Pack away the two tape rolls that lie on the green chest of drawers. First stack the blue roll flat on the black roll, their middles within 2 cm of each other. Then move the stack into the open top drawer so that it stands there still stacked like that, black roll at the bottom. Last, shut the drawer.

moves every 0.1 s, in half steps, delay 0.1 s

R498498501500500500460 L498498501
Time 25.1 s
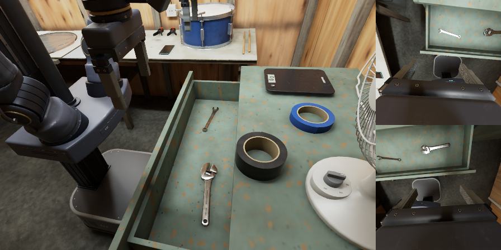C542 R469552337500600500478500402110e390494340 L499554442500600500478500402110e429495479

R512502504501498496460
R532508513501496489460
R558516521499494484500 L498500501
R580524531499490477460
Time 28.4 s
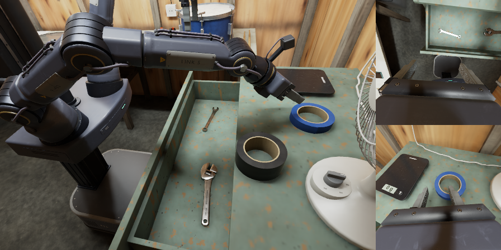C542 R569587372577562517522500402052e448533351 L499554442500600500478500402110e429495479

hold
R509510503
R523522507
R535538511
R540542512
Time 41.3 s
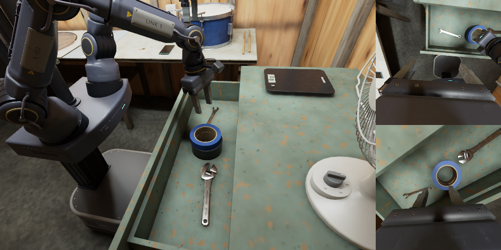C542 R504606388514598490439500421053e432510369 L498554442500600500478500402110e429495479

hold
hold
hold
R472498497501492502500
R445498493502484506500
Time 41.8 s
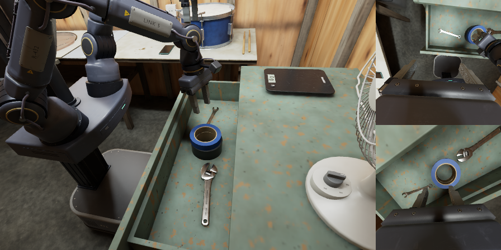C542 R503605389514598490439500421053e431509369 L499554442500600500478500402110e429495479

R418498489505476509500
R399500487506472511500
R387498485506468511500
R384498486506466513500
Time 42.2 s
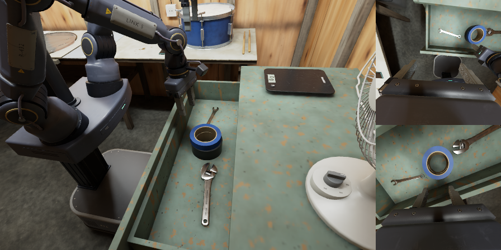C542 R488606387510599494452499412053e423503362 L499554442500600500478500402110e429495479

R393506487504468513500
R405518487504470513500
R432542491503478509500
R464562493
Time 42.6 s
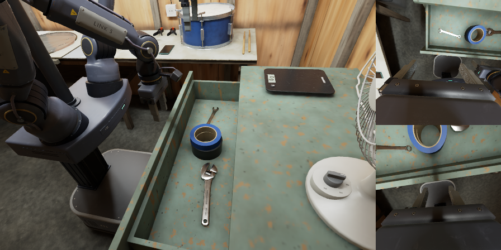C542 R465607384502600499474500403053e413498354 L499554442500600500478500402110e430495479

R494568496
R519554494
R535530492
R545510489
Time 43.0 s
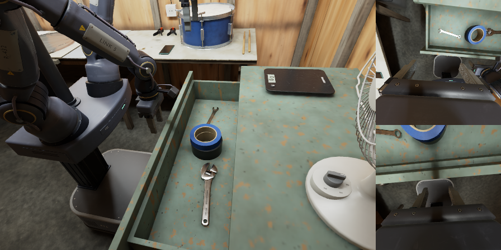C542 R463620383500600500478500402053e420502355 L499554442500600500478500402110e430495479

R557500487
R568498484
R598498478
R613498473
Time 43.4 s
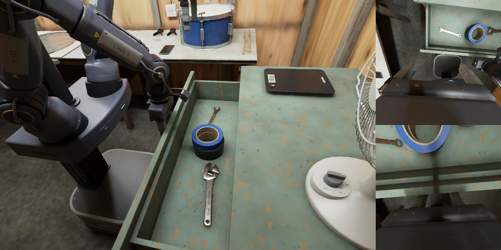C542 R472621381499600500478499402053e426506355 L498553442500600500478500402110e429495479

R616500474499500492500 L502500499
R610500476499500485500
R606502476496500476500e529528499
R608502475494500464500
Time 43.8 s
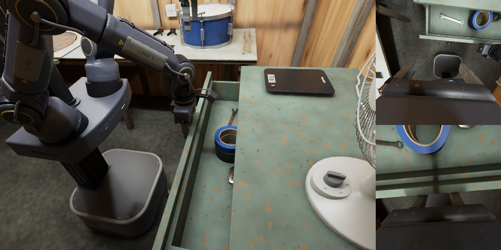C542 R493622376503600499478499402053e435513355 L498553442500600500478500402110e430495479

R609502474493500458500
R608502475493500458500
R602502477494500462500
R592500480493500466500
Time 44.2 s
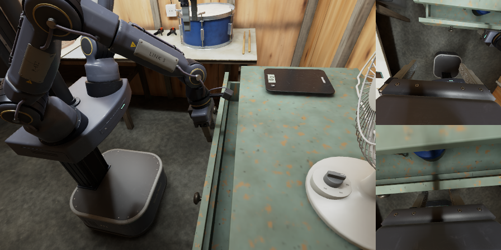C542 R512622372527596494478499402053e439517357 L498553442500600500478500402110e430495479

R572500482497500478500
R554498486
R545498489
R541498491
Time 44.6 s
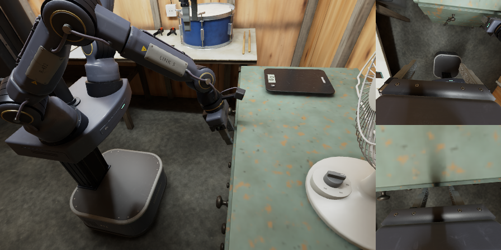C542 R526623368540591491478500402053e442521360 L498553442500600500478500402110e430495479

R531498492
R519498494 L500500500
hold
hold
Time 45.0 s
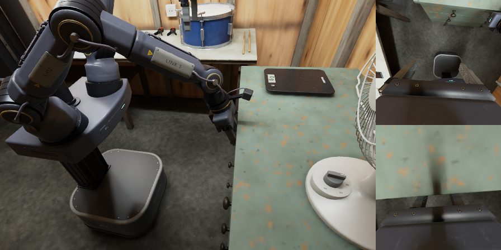C542 R530623368539592491478500402053e444524359 L498553442500600500478500402110e430495479

R497488499500500500500
R478478503503500508500
R449466511506500517500
R428460518506500523500
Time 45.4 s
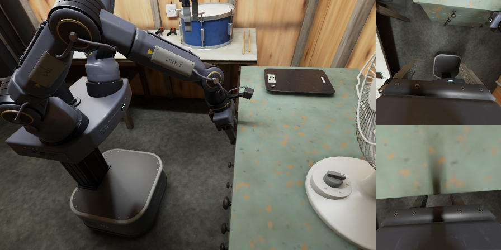C542 R529621368537593492478500402053e443523358 L499554442500600500478500402110e430495479

R426458518504500526500
R430464517506500523500
R445472512504500520500
R459478509503500516500
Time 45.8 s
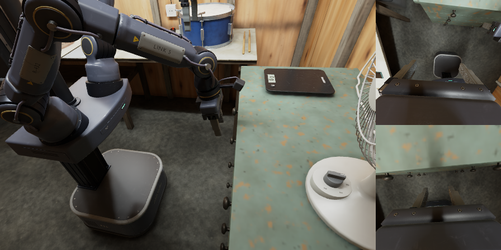C542 R514613371521598495478500402053e437516355 L498554442500600500478500402110e429495479

R478488505
hold
hold
hold
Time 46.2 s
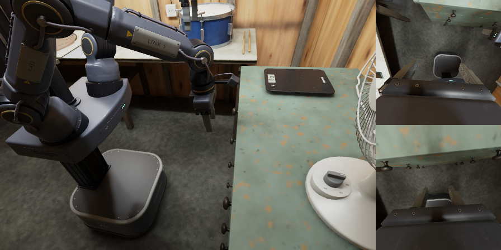C542 R509610372514599497478500402053e435514354 L499554442500600500478500402110e429495479

hold
hold
hold
hold
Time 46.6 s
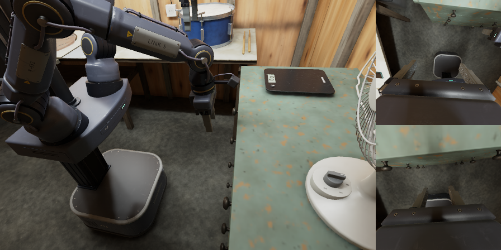C542 R509611372514599497478500402053e435514354 L499554442500600500478500402110e429495479

hold
hold
hold
hold
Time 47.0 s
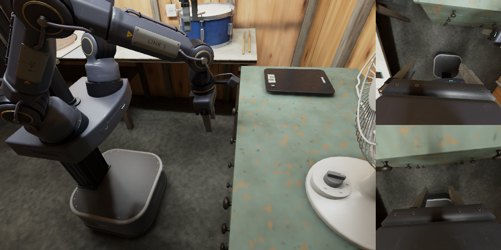C542 R509611372514599497478500402053e435514354 L499554442500600500478500402110e429495479

done
